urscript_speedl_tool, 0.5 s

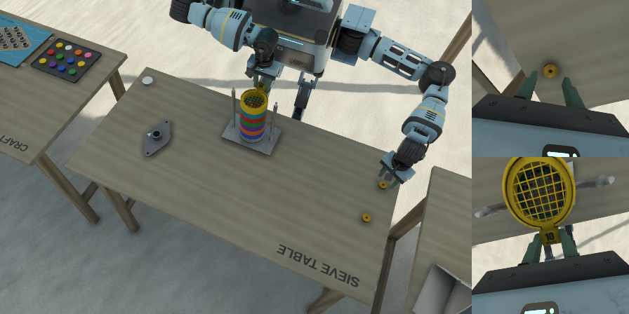R 103 1002 933, 0 100 2, -91 -1 42, 35. L 581 1190 631, 0 100 0, -55 0 84, 49. Base. Camera 1241, 0 85 52, 100 -1 0

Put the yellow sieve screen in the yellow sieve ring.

speedl(in_tool([-0.001, 0.000, 0.006, 0.00, 0.02, 0.00]), a=5) # right
rq_move(116) # right
speedl(in_tool([0.000, 0.000, 0.000, 0.00, 0.00, 0.00]), a=5) # left
rq_move(141) # left
set_base([0.000, 0.000, 0.000])
